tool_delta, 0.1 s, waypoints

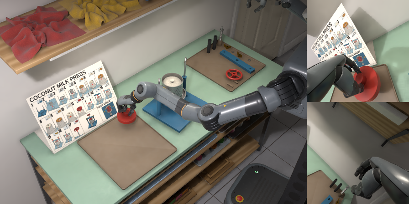R 536 1074 1812, -28 94 20, -76 -34 56, 27, tips 17 25 123, 25 68 124, 6 68 125, -13 40 66. L -141 1369 1309, -7 99 -8, 93 4 -36, 13, tips 16 -25 123, 25 -65 124, 6 -45 63, -13 -42 57. Base. Camera 2236, 0 70 71, 100 0 0

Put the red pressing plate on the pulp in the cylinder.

R499499499500500500501t500499500i500500500r500500500 L493498428500500500487t503485496i499515495m500500501r500501501 B500500500
